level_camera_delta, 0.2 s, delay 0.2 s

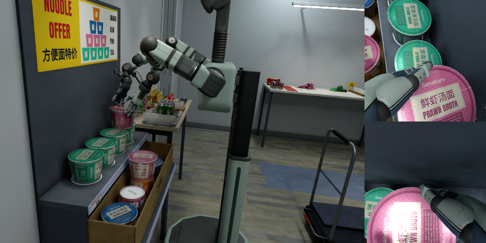R -300 344 1420, 32 57 -76, -52 77 36, 29, tips 55 75 72, 28 113 89, 5 121 94, -18 112 91. L -270 336 1397, -68 45 58, 5 -76 64, 34, tips 57 -74 73, 28 -117 85, 5 -125 90, -19 -114 90. Base. Camera 773, 2 29 96, 100 -7 0

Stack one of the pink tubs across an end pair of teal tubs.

R502482498499500499482t496503499i499496504m499496504r501495503 L500481501501501501493t494496498i500500500m500501500r502507505 B500500500
